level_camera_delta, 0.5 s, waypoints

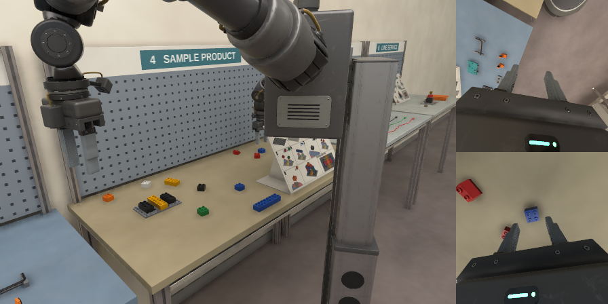R 179 508 1661, 0 100 -1, 76 0 65, 54. L -275 195 527, 0 100 0, 83 0 -56, 54. Base. Camera 575, -1 32 95, 100 3 0

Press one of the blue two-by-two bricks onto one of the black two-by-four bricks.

R502506502501500500500 L500500499 B500500500
